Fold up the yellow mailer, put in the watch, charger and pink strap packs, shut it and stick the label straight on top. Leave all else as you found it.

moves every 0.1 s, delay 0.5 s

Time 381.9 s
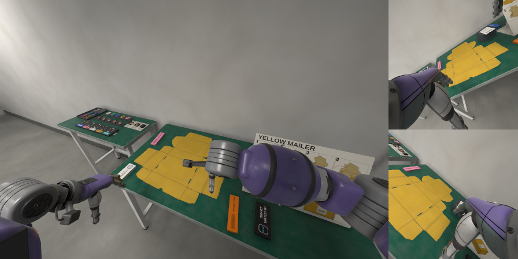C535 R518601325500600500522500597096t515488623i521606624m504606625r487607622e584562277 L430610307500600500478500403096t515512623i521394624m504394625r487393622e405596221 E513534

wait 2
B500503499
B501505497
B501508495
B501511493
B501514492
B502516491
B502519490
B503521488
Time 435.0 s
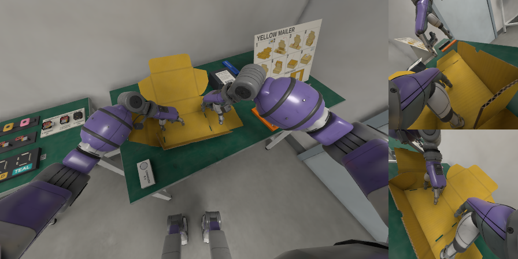C560 R518607332507599492433511573057t515498624i515596626m506544574r490540566e593569279 L472629330505600502405505470052t512497625i515404626m506457574r490460566e413586257 E496559

L510493503t500501500
L509494503t498496500
Lt497494501
hold
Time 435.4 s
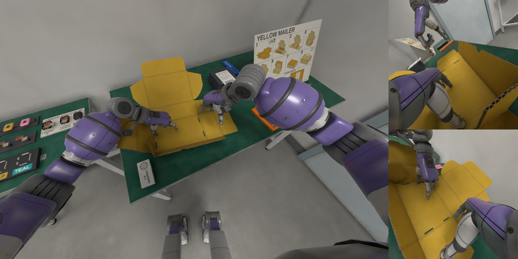C560 R518608332507599492433511573057t515498624i515596626m506544574r490540566e594569279 L467629325504600501405505470059t516505624i515404626m506457574r490460566e410586254 E496559

hold
hold
L500500500t500499500
L500499499
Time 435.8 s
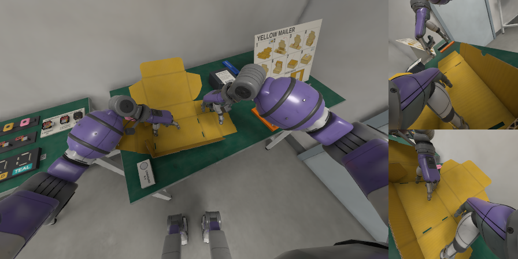C560 R518607332507599492433511573057t515498624i515596626m506544574r490540566e594568279 L470627326505600501405505470061t517506624i515404626m506457574r490460566e412586256 E496559

L500499498
hold
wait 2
B497498502
B490491506
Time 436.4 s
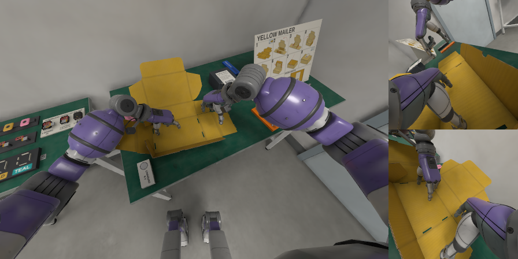C560 R518607332507599492433511573057t515498624i515596626m506544574r490540566e594568279 L470627326505600501405505470057t515502625i515404626m506457574r490460566e412586255 E496559

B480482510
B472476514
B470474515
B475478512
B484486508
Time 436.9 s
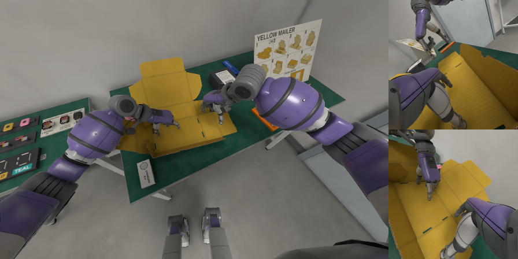C560 R518608331507599492433511573057t515498624i515596626m506544574r490540566e594568278 L471627325505600501405505470057t515502625i515404626m506457574r490460566e412586254 E496559

hold
hold
hold
hold
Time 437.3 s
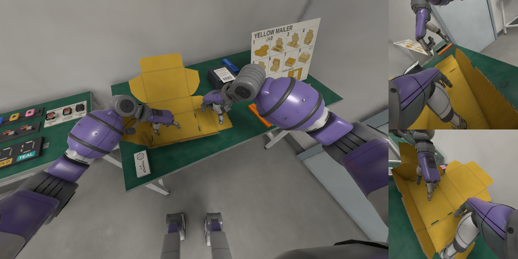C560 R518607332507599492433510573057t515498624i515596626m506544574r490540566e594569279 L470627326505600501405505470057t515502625i515404626m506457574r490460566e412586255 E496559

hold
hold
hold
L498499503499492500500t500499500i500502500
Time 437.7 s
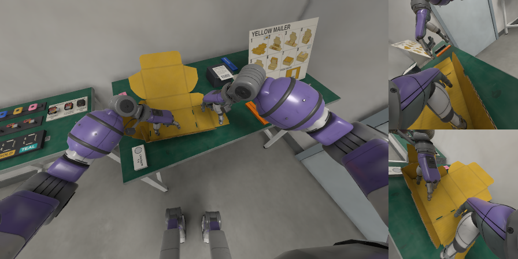C560 R518607332507599492433511573057t515498624i515596626m506544574r490540566e594569278 L470627325505600501405505470057t515502625i515404626m506457574r490460566e412586255 E496559

R501500503 L497498506499482501500t500496500i500504500
R502502516498501502500 L495497510498471502500i500504500
R504505532496502505500 L494497513498464502500t500497500i500504499
R506508545495504507500 L494496515497459502500t500497499i500503498
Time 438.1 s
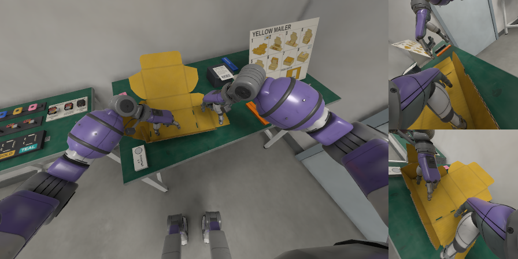C560 R518607332507599492433511573057t515498624i515596626m506544574r490540566e594569279 L470627325505600501405505470057t515502625i515404626m506457574r490460566e412586255 E496559

R507509553495504508500 L493495516497455503500t500497500i500503500
R508508556495504508500 L493495516497455503500t500490500i500510501m500500498r500500498e530516498
R508508557495504508500 L492497515498457503500t500499499i500500499m500500501r501500500
R507509553495504507500 L495508510498470502500t500496500i500504499m500499500
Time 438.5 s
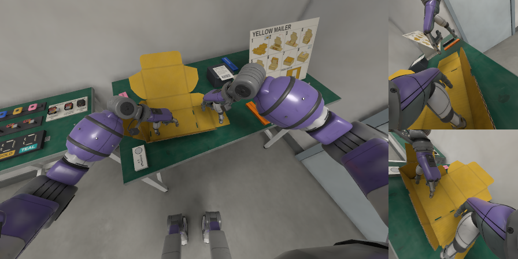C560 R518608336505599490433511573057t515498624i515596626m506544574r490540566e592568281 L469626329503600500418502443051t515499625i515408626m506457574r490460566e412588252 E496559

R506509549496504507500 L497519505499484502500t500491500i501508499m500500498r500499498
R502514539497504506500 L499523502499494501500t499503499i500497500m500500501r499500501
R498523526498503504500 L500520500500498501500m500500501
R492531511 L500515499i499490499
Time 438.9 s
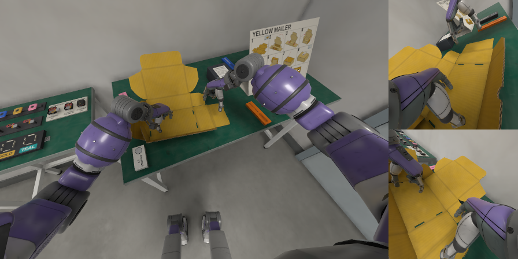C560 R521612357493598482436510576057t515498624i515596626m506544574r490540566e581567289 L466624335501600497466497406041t515492625i515416625m506457573r490460565e423594251 E496559

R488533502 Li499487500
R485526494 Li499485500
R484515487 Lt504501500i500483501
R492502482502499500500 Lt500501500i500481501
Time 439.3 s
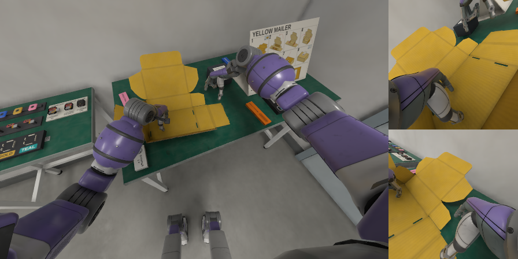C560 R522616375483596476439509579057t515498624i515596626m506544574r490540566e565562299 L465630338500600496488496401036t515490624i516421624m506457574r490460565e427596250 E496559

R504493480503497500500 Lt503501500i500479500
R506485474507492498500i501500500e544511479 Lt501501500i500477500
R499477468513487494500i501499500 Li500475499
R483475467514483490500i501499500 Li500474499
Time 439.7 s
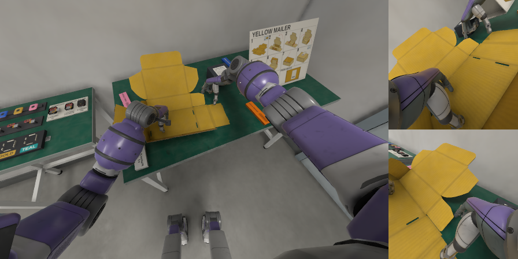C560 R516628374482595476439509579057t515498624i515596626m506544574r490540566e560566298 L465631338500600499488499401042t515495623i515421622m506456574r490460566e427596250 E496559

R466478474511482486500 Lt496499500i500473498
R455489487506486487500 Lt497499500i500477497
R453502500502493493500i501501500 Lt498499500
R461510507 Lt499499500i500511502
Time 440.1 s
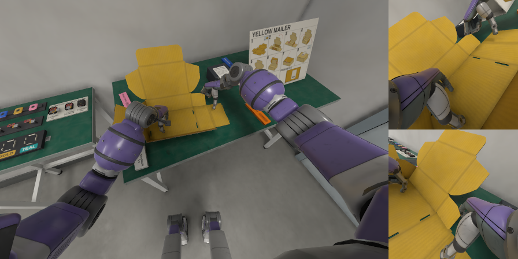C560 R517623365486598483434504575057t515498624i514597625m506544574r490540566e576571290 L465630338500600499488499401043t516496623i515420623m506456574r490460566e427597249 E496559

R470512508 Lt499497500i500517504
R487503506i501503500 Lt499489500i500524505m500500498r500500498
R502491501i501503499 Lt500479499i501532505m500500497r500500497
R514476497 Lt500475498i502535503m500500497
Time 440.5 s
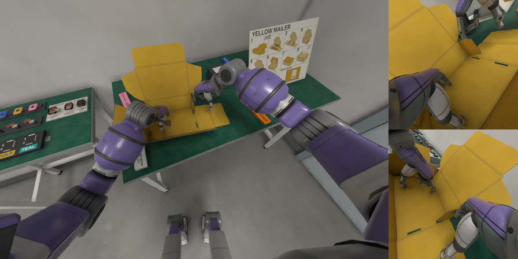C560 R505616356505600496421507561056t515498624i514594626m506544574r490540566e571570292 L465630338500600497488497401057t516497623i515393621m506456574r490460566e428596251 E496559

R520466495 Lm500500497r500500497
R520459496 Li502527501m500500497r500500497
R517459498i499500500 Li502525500m500500497
R517471492500496499500i499499501 Lm500500497r500499497
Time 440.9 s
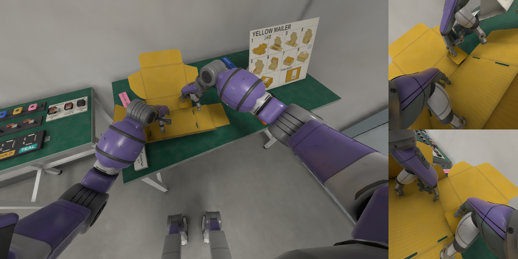C560 R496618358506600496420507560057t515498624i516596626m506544574r490540566e565570294 L465630338500600498488498401051t516493623i514399623m506456573r490460565e428596250 E496559

R519491481499490498500 Lt500501500m500500497
R524505469499484498500e530498485 Lt500502501i501519500m500500497r500499497
R527509461499479498500 Lt500503501i501517500m500500497r500499497
R530510456498477497500 Lt500503501i501514500m500500497
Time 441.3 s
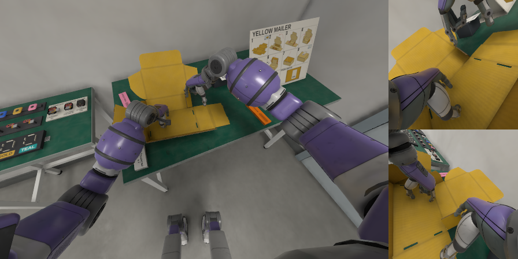C560 R503605356505600496420507560058t515498624i516597625m506544574r490540566e574565294 L465630339500600500488501401026t516473621i515409625m506456569r490460562e427596249 E496559

R530511456498477497500 Lt500503500i501512500m500499498r500499498
R530510455498477497500 Lr500499499
R530510456498478497500 Li501511500m500499499r500499499
R526516458498479497500
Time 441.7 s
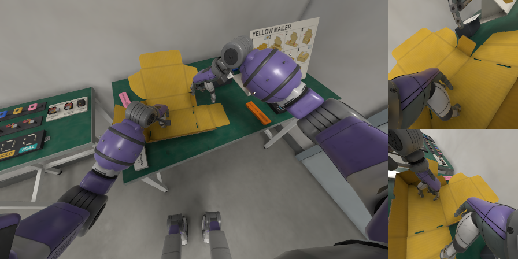C560 R512601347508600497412509547057t515498624i515596626m506544574r490540566e585564289 L465630339501600501488501401024t516474622i515415626m506456566r490459558e427596249 E496559

R519526463499483498500
R511535476499489499500
R506539492499495499500 Lt500501500
R505533507
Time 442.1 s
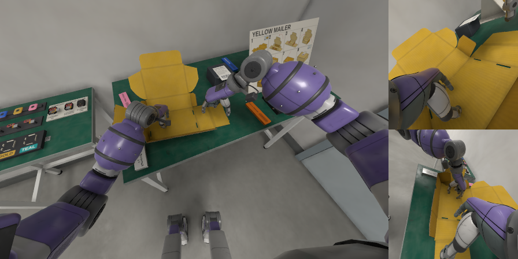C560 R524605329513599499402513516057t515498624i515596626m506544574r490540566e598563279 L465630339501600501488501401027t516477622i515415626m506455563r489457556e427596249 E496559

R506523517
R506508525500501501500
R502495529500502502500
R490487532500503503500
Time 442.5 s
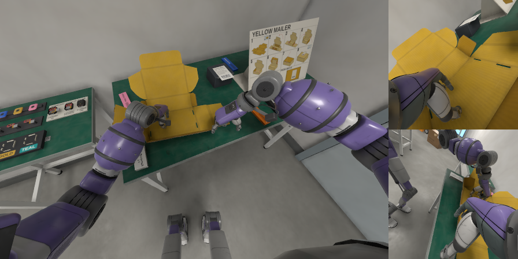C560 R532616316515599502401515496057t515498624i515596626m506544574r490540566e603565271 L465630339501600501488501401028t516478622i515415626m506455562r489457556e427596249 E496559

R475484534500505506500
R460486526500507506500
R451491512500506504500i499501499e474505519
R451499495500504501500
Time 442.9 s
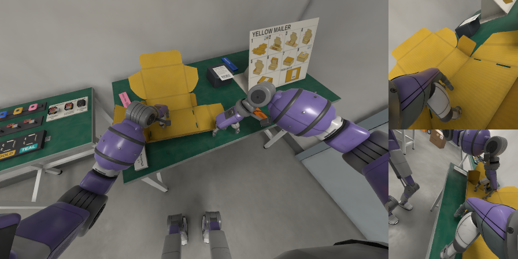C560 R534623323515599501401515496057t515498624i515596626m506544574r490540566e599567274 L465630339500600501488501401029t516478622i515415626m506455562r489457556e427596249 E496559

R456506481
R468510475i500504499
R479511476
R492503489
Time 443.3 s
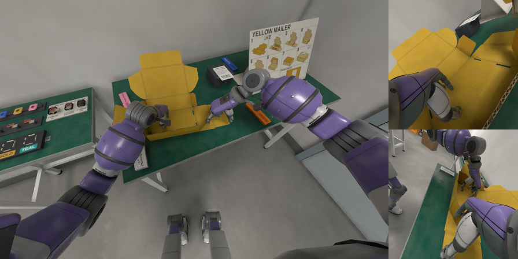C560 R523618334508600499400508503056t515498624i515594626m506544574r490540566e589569282 L465630339500600501488501401029t516478622i515415626m506455562r489457556e427596249 E496559

R503493504i501502500
R511480517
R515470523i501500500
R516463521
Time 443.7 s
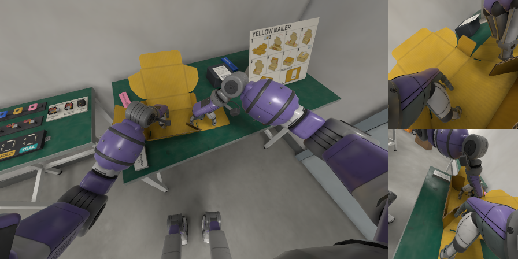C560 R507620327508600499400508505057t515498624i514596625m506544574r490540566e584573283 L465630339500600501488501401029t516478622i515415626m506455562r489457556e427596249 E496559

R516462516i500499500
R512471509i500499501
R506486504500500500500
Ri500499500
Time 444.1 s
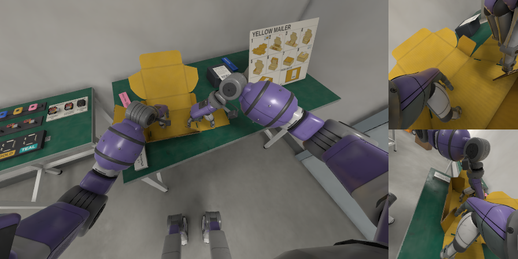C560 R509613330507600500400507505058t515498624i515598625m506544574r490540566e585569285 L465630339500600501488501401029t516478622i515415626m506455562r489457556e427596249 E496559

hold
R499501501
hold
hold
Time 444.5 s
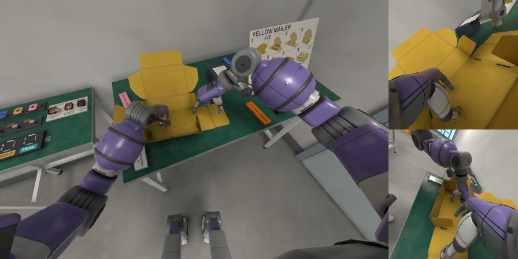C560 R514601334507600500400507505058t515498624i515597626m506544574r490540566e588564287 L465630339500600501488501401029t516478622i515415626m506455562r489457556e427596249 E496559

R499501503
hold
hold
hold
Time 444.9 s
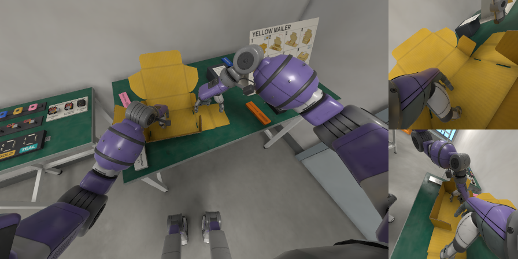C560 R514601334507600500400507505057t515498624i515596625m506544574r490540566e588564287 L465630339500600501488501401029t516478622i515415626m506455562r489457556e427596249 E496559

R511507504502506506500t501503500i500495500 L498507495
R524514507504513512500t501507499i500490494 L496500497
R537522509505518517500t501510494i500487488 L492490509
R541524510506521521500t500511487i500494492 L487482523496500501500
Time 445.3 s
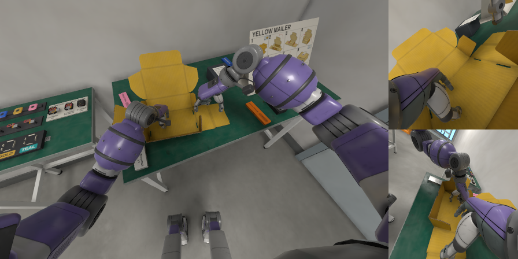C560 R514602335507600500400507505057t515498624i515596625m506544574r490540566e587564287 L465630339500600501488501401029t516478622i515415626m506455562r489457556e427596249 E496559

R544526511507523522500t499504493i500497493 L483480536497500500500
R544529510507523522500t499502494 L482486540497500500500
R534535508508517521500t500503498i500496497 L485495535
R522540505508511518500t500502497i500500499 L490504524
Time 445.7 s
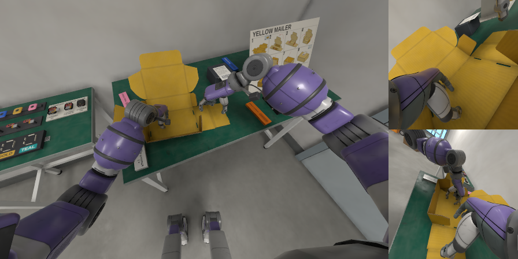C560 R522606337493600504402492520044t516505623i515585620m506544574r490540566e596567277 L463628339500600497488497401024t516478622i516424626m506455562r489457556e427595251 E496559

R511538501507506513500e482530479 L494510517
R503528500505503508500e483522489 L497511511500500500500
R494514504503500504500 L499508506i500499500
R488505507 L499502501
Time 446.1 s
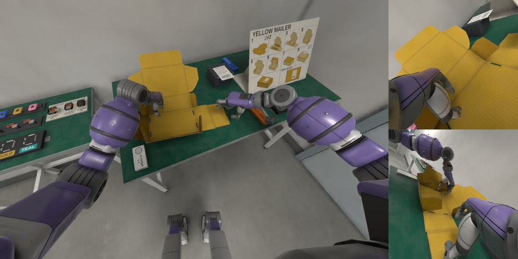C560 R538619342464591521421458545035t515512613i515580612m506544574r490540566e605573258 L456623355499600493488493401023t516479622i516426626m506455562r489457556e427589265 E496559

R484500510 L501493493
R483501510 L502488484500498500500
R489500507 L503490472501492500500i500499500
L504497461501486500500
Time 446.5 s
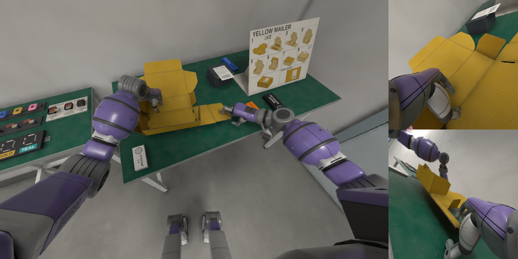C560 R539628343455585528428447545035t515512612i515582612m506544574r490540566e598583252 L455626359500600493488493401023t516479622i516426626m506455562r489457556e429587268 E496559

L504504454501483500500
L503509455501482500500
L501518469500487500500t500501500
R499500500499500499500t501502496i501497496 L501525486
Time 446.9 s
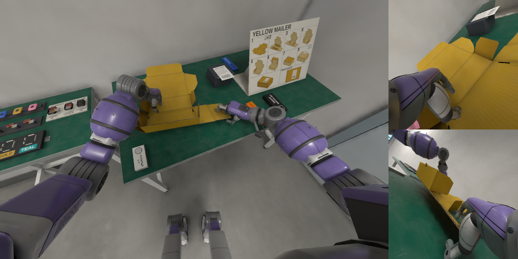C560 R533629346455585528428447545035t515512612i515582612m506544574r490540566e594584256 L456622350500600494495494400024t516479622i516426626m506455562r489457556e428590263 E496559

R499500500497499495500t501504495i501495496 L500525498
R498498501495497491500t500502498i500497498 L500519500
R495495500490495483500t500502502i500498502r500500499 L500516498t497516501i499482498m500502512r501503511
R491491501487492477500t500505502i500495501m500500497r500500497 Lt496515501i498478498
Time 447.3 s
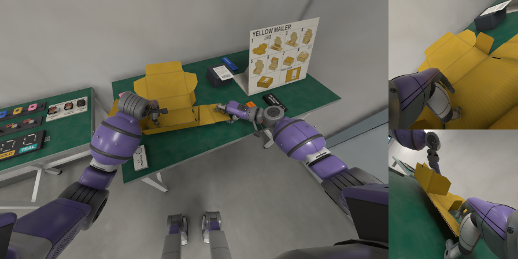C560 R533628347455585528428447545035t515512612i515582612m506544574r490540566e594584257 L457626336501600496515496401024t516479622i516425626m506455562r489457556e429597249 E496559

R484476501489489478500t501511500i501490499 Lt497513500i499475498
R482470499493489485500t501512499i501490498m500500497r500500497 L500513499497500501500t500508500i499475499
R487478499496493493500t502514493i502490494m500500497r500500497 Lt501508500i499476499
R494494500498497498500t499495496i499508499m500500503r500500503 Li499478499
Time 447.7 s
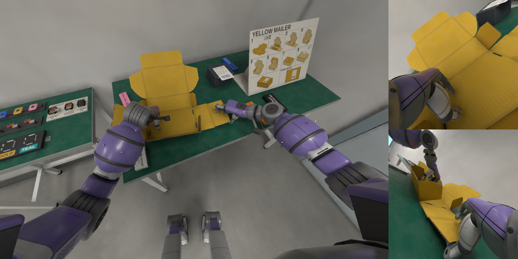C560 R532628346470594517418465545030t515515610i516577610m506544574r490540566e597579263 L457630337501600498516498401030t515487623i516427623m506457569r490459561e429598247 E496559

R498500501t499490497 L499512498497500500500t502507500i500483499
Rt499487499 Lt501507500i500489499
R500501501t500492499 L500501501500500500500t500507500i501496500
R500501501 L500500501t500506500i501502501
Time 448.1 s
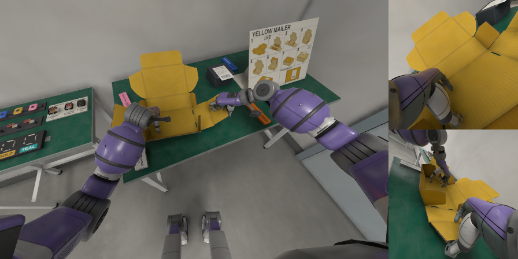C560 R528619345486599507408484537015t516525609i517566607m506544570r490540562e597570274 L457630337501600498516498401043t513492623i515412622m506457574r490460566e429598247 E496559

Rt501497498 Li501506502
Lt501501500i500511502
Rt501499498 Lt502500500i500513502
Rt500500497 Lt499497500i500513501
